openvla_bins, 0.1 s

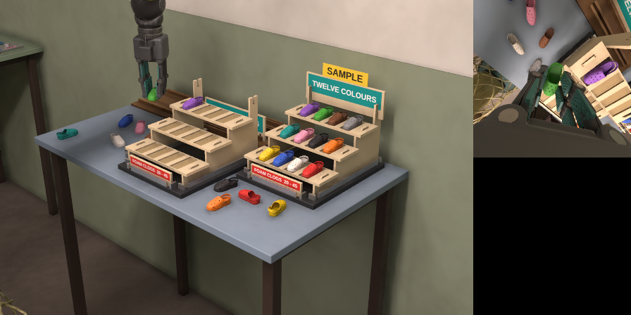R -221 -184 1824, 1 90 43, 97 9 -21, 26. Base. Camera 793, -2 -90 -43

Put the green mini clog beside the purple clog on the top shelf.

140 125 123 128 141 134 53 128 128 128
